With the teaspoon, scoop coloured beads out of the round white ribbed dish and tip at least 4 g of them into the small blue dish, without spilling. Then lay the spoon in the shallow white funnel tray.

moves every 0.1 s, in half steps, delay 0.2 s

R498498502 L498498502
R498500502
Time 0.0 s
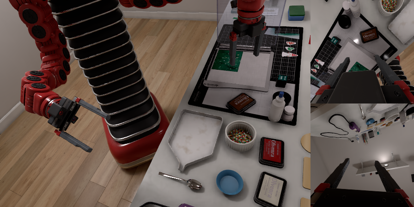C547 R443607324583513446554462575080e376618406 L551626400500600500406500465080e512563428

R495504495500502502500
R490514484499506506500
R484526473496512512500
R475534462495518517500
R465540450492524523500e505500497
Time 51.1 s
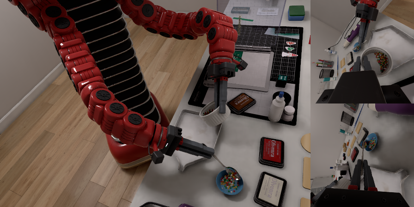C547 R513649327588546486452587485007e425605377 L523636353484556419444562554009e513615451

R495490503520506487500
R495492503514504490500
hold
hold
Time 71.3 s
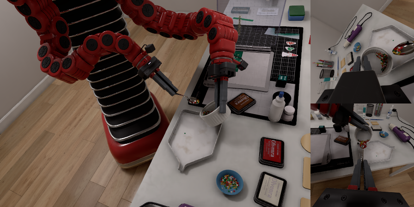C547 R490641385562560449436500423007e402613408 L523636353483555418444563554009e513615451

R468512447500506500500
R469514439500506500500e472514486
R480514432500506498500e486522488
R495512426498506498500e502522488
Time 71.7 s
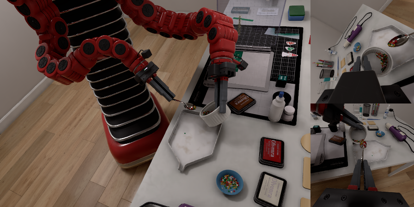C547 R487642378561559447434500425007e397613406 L523636353483555418444563554009e513615451

R514512421498506500500e521512485
R528512419498508500500 L498496502500500502500
R539510419
R543512418496506497500
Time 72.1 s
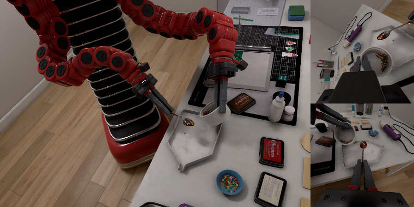C547 R485646365559559445431501427007e397616404 L523636353483555418444563554009e513615451

R545510416496506497500
R545508416496508497500
R543510416496508499500
R543508416496508497500
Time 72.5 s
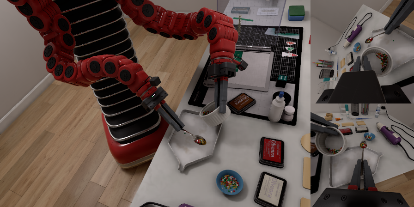C547 R493649350557559443429501430007e406616401 L523636353483555418443562554009e513615451

R540510421498508498500 L498496500
R539508429503506496500
R534506447509504493500
R528504464516502488500e559464487
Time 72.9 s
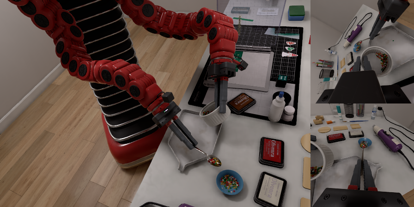C547 R501651334555558440426501433007e421614401 L523636353483555418443562554009e513615451

R521498483523502483500e535466481
R515496496532500479500
R514490502534500475500
R512492504538498475500 L498496502
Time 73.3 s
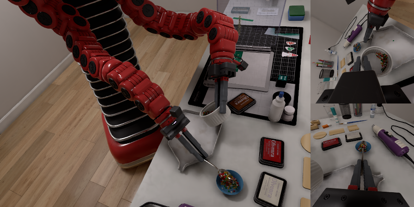C547 R507653325558560445425512435007e432609399 L523636353483555418443562554009e513615451

R511490506538498475500
R511490508538498473500
R509488505538500473500
R506488503538502473500
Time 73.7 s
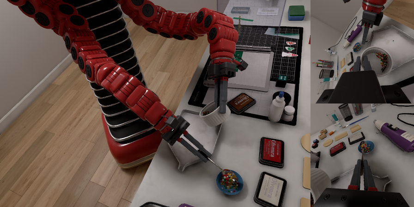C547 R510652326567562458429536440007e431607392 L523636353483555418443562554009e513615451

R503486505538504473500
R499484504538504473500
R497486504538504473500
R496488501538504475500
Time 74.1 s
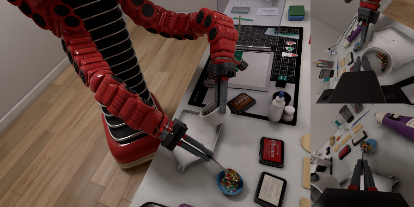C547 R512651326576559471436560453007e429605385 L523636353483555418443562554009e513615451

R496488501536506475500
R496486499536508475500
R496486499536508475500
R496486501536508475500
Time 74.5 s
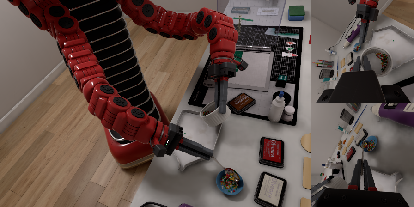C547 R512649326584552482445579471007e425605379 L523636353483555418443562554009e513615451

R494486501534508479500
R495490503529508482500
R496492501522506487500
R498490502514504490500
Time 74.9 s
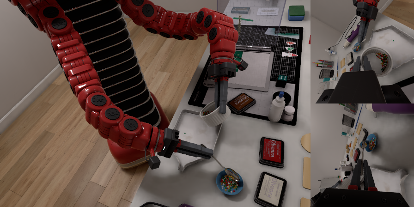C547 R512648326590542488457590493007e422604374 L523636353483555418443562554009e513615451

hold
hold
R495494503500500500500
hold
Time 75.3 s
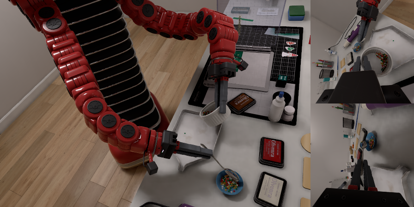C547 R512647326592537489463593504007e421603372 L523636353483555418443562554009e513615451

hold
hold
hold
R497494508
hold
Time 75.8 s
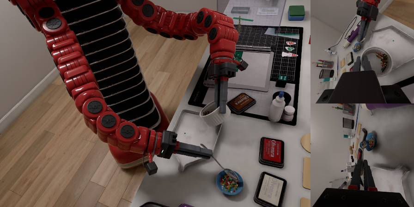C547 R512647326592537489463593504007e421603372 L523636353483555418443562554009e513615451

R497494508
hold
hold
R495496503
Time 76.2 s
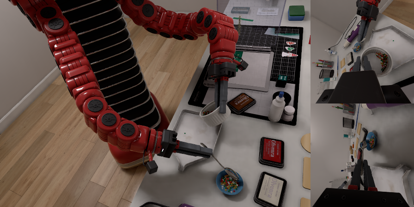C547 R512647326592537489463593504007e421604373 L523636353483555418443562554009e513615451

hold
R495496503498500502500 L500496502500498500500
R495494503495498503500 L502496498502494500500
R495492503491498507500 L505498495503490505500
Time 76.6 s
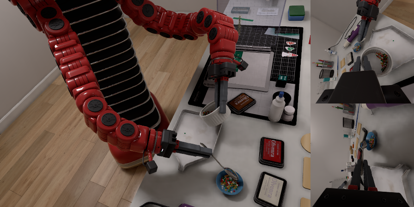C547 R512647326592537489463593504007e421605373 L523636353483555418443562554009e513615451

R497488504484496510500 L509500491507484507500
R497488504477494517500 L516502488508476511500
R497488506471490520500 L522504487510470514500
R495488507468490523500 L526504486510468516500
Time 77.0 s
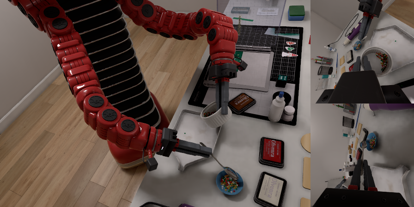C547 R511646326590541488458591497007e422605374 L525637352487557419438559552009e513615450

R494488511466492525500 L526504486509466518500
R491492519466494525500 L526504486507466517500
R488494528466494525500 L526506488507466519500
R483502542466494527500 L526506490507466519500
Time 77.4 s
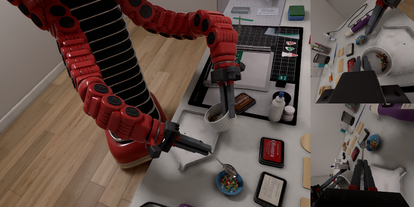C547 R511645328584552484446581477007e424603378 L530638349496561421423549541009e512613447

R482504550466496525500 L524508491505466519500
R481508558466498527500 L523508493505466519500
R481510560466498527500 L525510494505464519500
R483508560467498527500 L525508494503466521500
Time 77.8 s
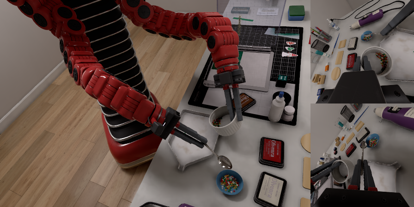C547 R508645335575561474434564460007e422606387 L535640347505564423411537525009e511611443

R483508558467498527500e486512536 L525508496501466520500
R481508558467500527500 L525508496501466520500
R481510558467500527500 L523506495499466520500
R481508556467500527500 L523508497499466520500
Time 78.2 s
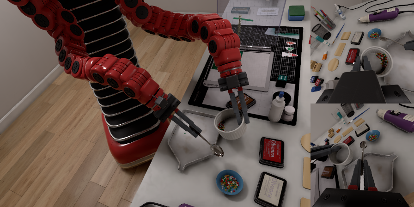C547 R505647345564566461426542448007e418608396 L540642345512566426403525506009e510610440

R479510556469502530500e506500527 L523508497497466520500e490492484
R482512552471504528500e523528546 L520512499497468520500e488494488
R483524544476504525500 L518518501495472519500
R485534532481504519500 L514528502495480519500
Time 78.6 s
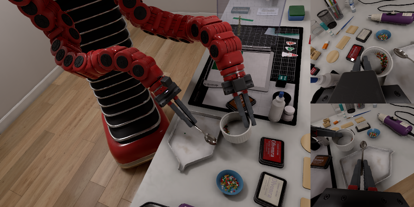C547 R502648355553566447421517442007e417609403 L544645344519568429402512486009e509610437

R488538523486504514500 L510534503495486519500
R492540515 L506534503495494517500
R495536507 L502528502496498512500
R496526501 L500520502497500508500
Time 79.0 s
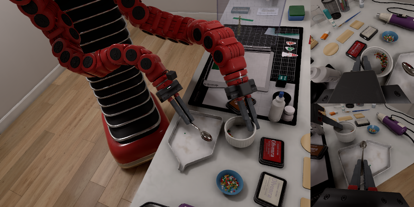C547 R500654361545565439419501442007e420615410 L547651345519568429404500473009e508611435

R498516502 L496512501
R500506502
L498498502
hold
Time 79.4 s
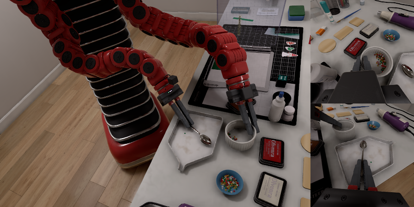C547 R500659361544565438418501443007e421617412 L547655344516568428404495473009e508613435

hold
hold
hold
R498498498
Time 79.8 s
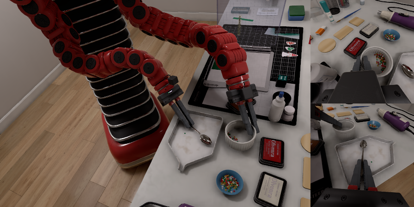C547 R500660361544565438418501443007e421618412 L547655344516568428404495473009e508613435

hold
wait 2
R498498500500500500521 L498498502500500500519
hold
hold
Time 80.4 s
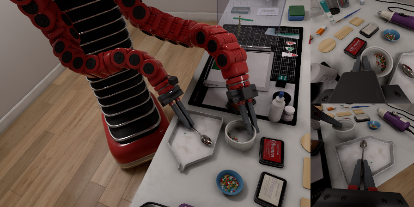C547 R500660361544565438418501443007e421618412 L547655344516568428404495473009e508613435

hold
hold
hold
hold
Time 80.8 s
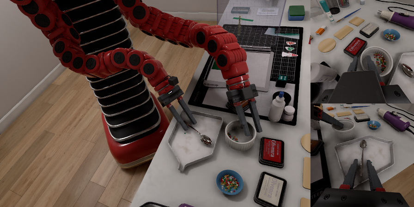C547 R500660361544565438418501443028e421618412 L547655344516568428404495473028e508613435

hold
R498496502 L498496502
R497492504 L497490504
R495484505 L497482506
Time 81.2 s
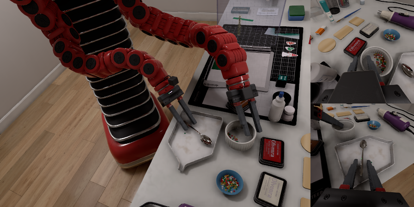C547 R500660361544565438418501443028e421618412 L547655344516568428404495473028e508613435

R493470509 L496468512
R488456514 L495454517
R483442522 L494436523
R478430525500500502500 L492422527498500500500
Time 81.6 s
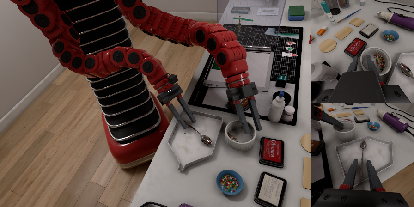C547 R500657362544565438418501442028e420617411 L547653345516568429404495473028e509613436

R480424527e493472491 L489422531
R480428525 L489426531
R483444518 L492444525
R488460512 L493460517
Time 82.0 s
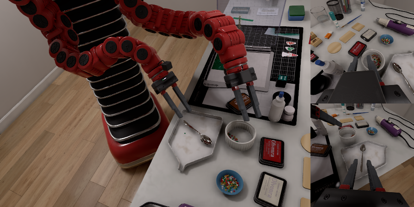C547 R497646366545565438419500442028e418612409 L546641350517568428404495472028e512607442

R493478507e502490498 L497478510e505482507
hold
hold
hold
